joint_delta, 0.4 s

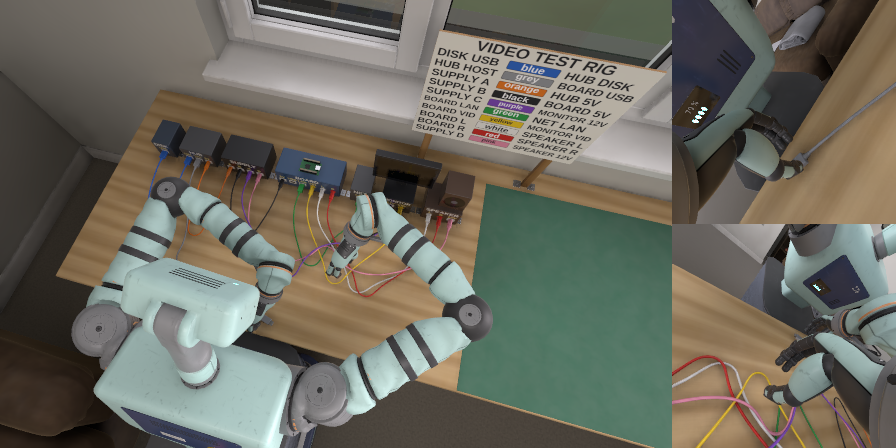R joints 105 77 -77 111 -77 104 54, 435 -188 852, 0 0 -100, -84 54 0, 30, tips 13 18 104, 20 60 105, 6 61 105. L joints 113 27 -82 117 -80 95 62, 267 -12 798, 0 0 -100, 96 -29 0, 26, tips 12 -20 105, 20 -59 105, 6 -58 105. Torso joints 92. Base. Camera 174 -251 1792, 36 11 -93, 26 -96 -1

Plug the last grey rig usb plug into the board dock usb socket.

R500500500500500500500501t500500500i500500500m500500500 L480491470493475482492501t500500500i500500500m500500500 B500500500
